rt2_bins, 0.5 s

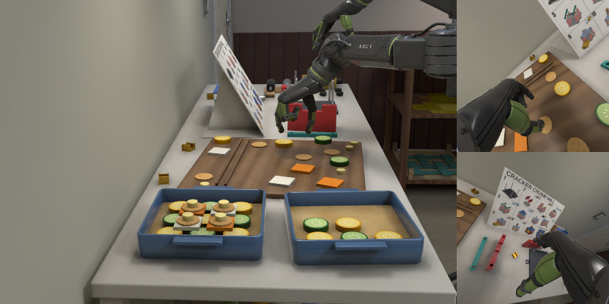R 421 71 1117, 0 0 -100, 100 0 0, 96, tips 15 -12 123, 21 106 124, 4 106 125, -13 107 122, -28 104 102. L 408 413 965, 0 -1 -100, -96 -28 0, 33, tips 15 -14 124, 15 -80 125, 6 -44 74, -10 -40 66, -21 -39 59. Base. Camera -110 1729 1367, 45 -84 -31, -88 -47 -2

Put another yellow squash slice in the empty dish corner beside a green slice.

0 128 128 128 128 128 128 0 128 128 128 128 128 128 128 128 128 128 128 128 128 128 128 168 80 115 127 128 101 167 128 128 128 128 128 128 128 128 128 128 128 128 128 128 128 128 128 128
